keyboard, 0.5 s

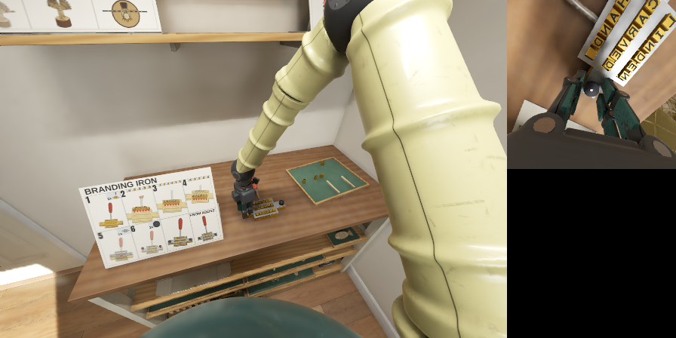R -37 618 464, 0 100 0, 52 0 -85, 31. Base. Camera 663, 0 64 77, 100 0 0

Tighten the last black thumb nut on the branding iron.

> d18 r43 s2 q10 z42
